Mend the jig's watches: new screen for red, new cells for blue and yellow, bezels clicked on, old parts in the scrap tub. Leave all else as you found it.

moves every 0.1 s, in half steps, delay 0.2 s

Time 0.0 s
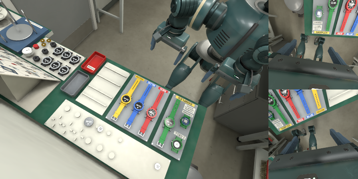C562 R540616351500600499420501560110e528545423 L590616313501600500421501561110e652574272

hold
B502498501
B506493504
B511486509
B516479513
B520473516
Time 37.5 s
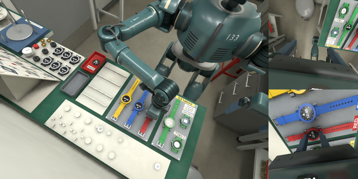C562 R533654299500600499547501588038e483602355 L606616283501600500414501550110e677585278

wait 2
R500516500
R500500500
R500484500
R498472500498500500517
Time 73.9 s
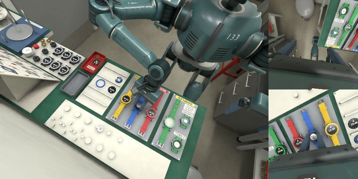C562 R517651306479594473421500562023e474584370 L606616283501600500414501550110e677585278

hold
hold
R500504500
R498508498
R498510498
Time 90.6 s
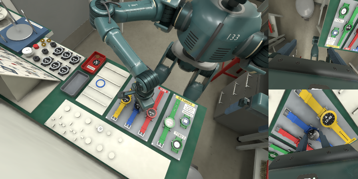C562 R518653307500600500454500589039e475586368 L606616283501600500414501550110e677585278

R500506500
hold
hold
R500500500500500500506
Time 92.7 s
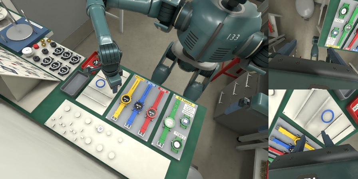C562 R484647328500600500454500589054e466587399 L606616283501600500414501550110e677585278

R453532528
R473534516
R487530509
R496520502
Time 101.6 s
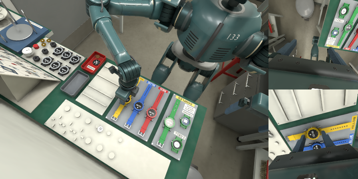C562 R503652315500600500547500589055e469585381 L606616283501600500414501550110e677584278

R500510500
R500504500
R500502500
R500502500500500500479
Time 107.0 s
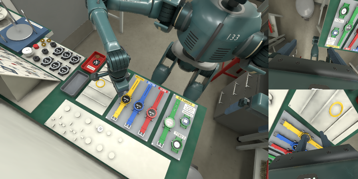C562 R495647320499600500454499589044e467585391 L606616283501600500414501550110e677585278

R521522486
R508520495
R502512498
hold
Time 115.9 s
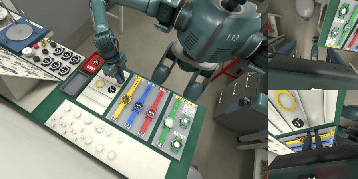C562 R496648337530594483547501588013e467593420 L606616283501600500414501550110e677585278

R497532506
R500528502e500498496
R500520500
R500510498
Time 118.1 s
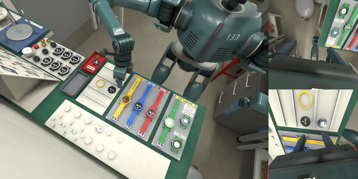C562 R497647332495599487514513598054e466588406 L606616283501600500414501550110e677584278

R512500451498464546500
R512504455498464546500
R512508459498464546500
R511512469498468542500
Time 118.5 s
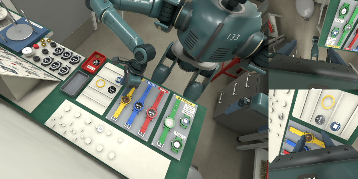C562 R499646322465592480481514597054e468583387 L606616283501600500414501550110e677584278

R508514479499472536500
R505514488500476528500
R503512494498484520500
R500510498499492510500
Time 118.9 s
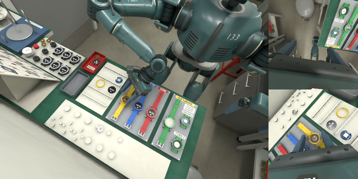C562 R501649315444576467454504589054e473582372 L606616283501600500414501550110e677584278

R500508500
R500506500500500500500
hold
hold
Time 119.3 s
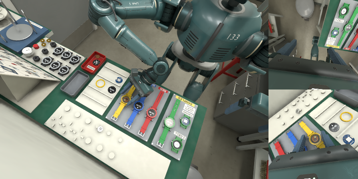C562 R502651314440571462447500585054e475583369 L606616283501600500414501550110e677584278

hold
R500510502
R498520502
R498520500
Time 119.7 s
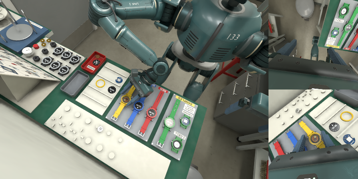C562 R502652314440571462447500585054e475583369 L606616283501600500414501550110e677584278

R500512500
R500506500
hold
R500500500
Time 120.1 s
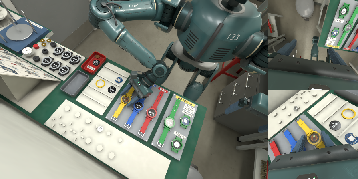C562 R501655314440571462447500585054e475585368 L606616283501600500414501550110e677584278

R500500500500500500480
hold
hold
hold
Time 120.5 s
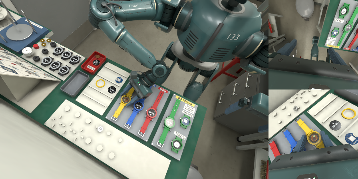C562 R501656314440571462447500585046e475585368 L606616283501600500414501550110e677584278

R502498498
R502494498
R502490498
R502484498
R502478498
R502470498
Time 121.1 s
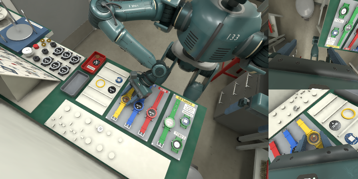C562 R501656314441571463447500585045e475585368 L606616283501600500414501550110e677584278

R502476502e502482504
R498484502e502484504
R500484502e502486504
R502488502
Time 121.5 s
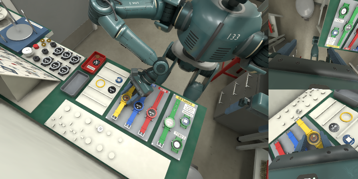C562 R501650314440571462447501585045e475582369 L606616283501600500414501550110e677584278

hold
hold
R496486502495504493500
R492470505489510485500
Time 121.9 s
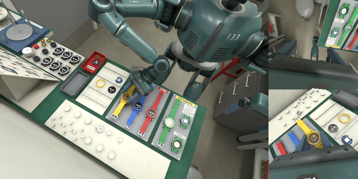C562 R501648314440571462447500585045e475580370 L606616283501600500414501550110e677584278

R476460518486516477500
R459460529482520472500
R438472543481520470500
R423488553481520470500
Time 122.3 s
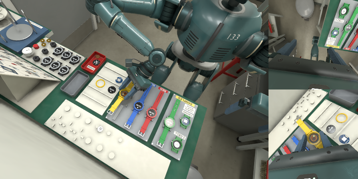C562 R498642317447575461456514588045e471579379 L606616283501600500414501550110e677584278

R416498565481522468500
R419502573481524468500
R426504582481522470500
R432504592479522470500
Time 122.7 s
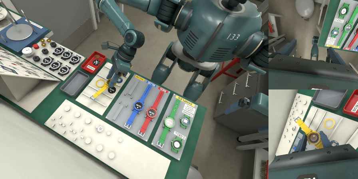C562 R481639329459580457477536590045e466586413 L606616283501600500414501550110e677584278

R440504593479524468500e574570637
R446504588481524468500e578568611
R453504572482520472500e570558576
R461504557484518475500e556540553
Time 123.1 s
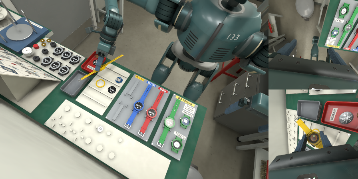C562 R467639348470581450503553585045e479601447 L606616283501600500414501550110e677585278

R470504540488514479500
R480502524491510485500
R489500511495506493500
hold
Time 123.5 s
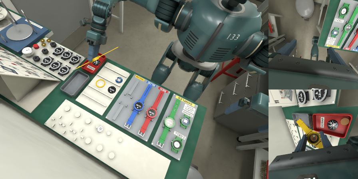C562 R459640359478580444523560576045e491611460 L606616283501600500414501550110e677584278

hold
hold
R502506500489500489500
R502512500478500480500
R502514500472500477500
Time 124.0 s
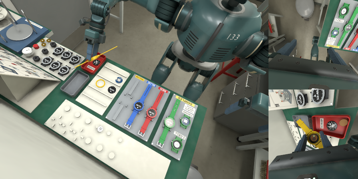C562 R458640360478579443525561575045e493612461 L606616283501600500414501550110e677584278

R502512498472500477500e527530512
R500508498472500477500e525534508
R500504498472498477500
R502502498472500479500
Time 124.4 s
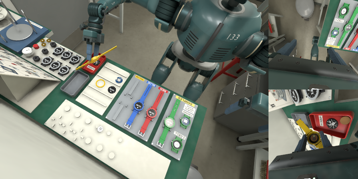C562 R459642359491569428536569562045e498616464 L606616283501600500414501550110e677585278

R502500498474500480500
R502500500476500480500
R502502500476500480500
R502502498476500480500e517542489
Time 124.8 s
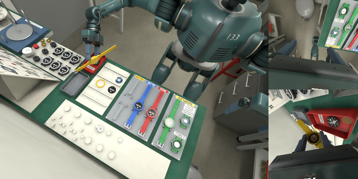C562 R459643359501553415548574547045e503623465 L606616283501600500414501550110e677585278

R502500498478500482500
R502500500487500489500
R500500500
hold
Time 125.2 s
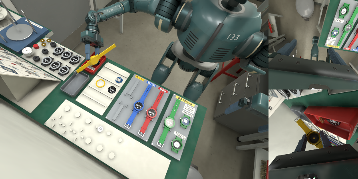C562 R459643359508536407559574534045e507631463 L606616283501600500414501550110e677585278

hold
hold
R505488494507496511500
R509478487516492524500
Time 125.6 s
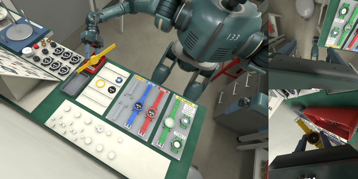C562 R459643359508534407560573532045e507632463 L606616283501600500414501550110e677585278

R518478474523490534500
R530480458528486543500e456448494
R539488441532486547500e441442481
R545492428532486551500e425430463
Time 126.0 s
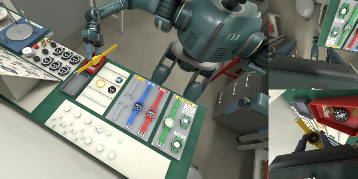C562 R462639354506548413542578546045e502625464 L606616283501600500414501550110e677585278

R547494424532486551500e415424440
R549494422534486551500e407418415
R553494426532486549500
R556494431532486549500
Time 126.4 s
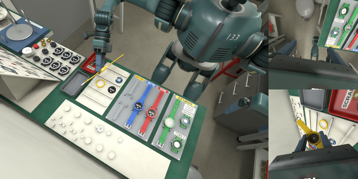C562 R473637339493568427506573568045e486610455 L606616283501600500414501550110e677585278

R564492435532484551500
R567494442532484551500
R569504448532486549500
R569514452530486547500
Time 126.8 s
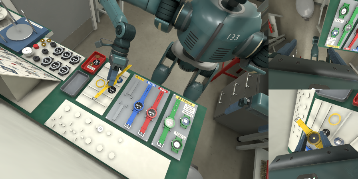C562 R486637324472578444473549583045e469590427 L606616283501600500414501550110e677584278

R558530463528486545500
R542544474527486541500
R523546486521490530500
R511544493516492524500
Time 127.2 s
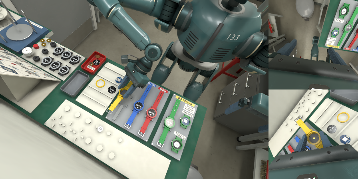C562 R499642315449575458452516586045e471575386 L606616283501600500414501550110e677584278

R504538498509496513500
R502532500
R500526500
R500520500
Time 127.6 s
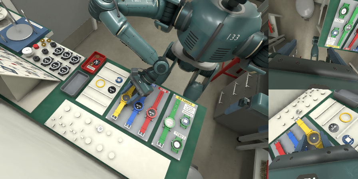C562 R501651314440571463447500585045e477577368 L606616283501600500414501550110e677585278

R500514500
R500510500
R500510500
R500514498
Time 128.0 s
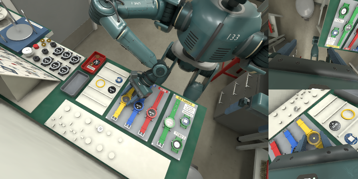C562 R501655314440571463447500585045e477580367 L606616283501600500414501550110e677585278

R500520498
R500524500
R500530500
R500532500
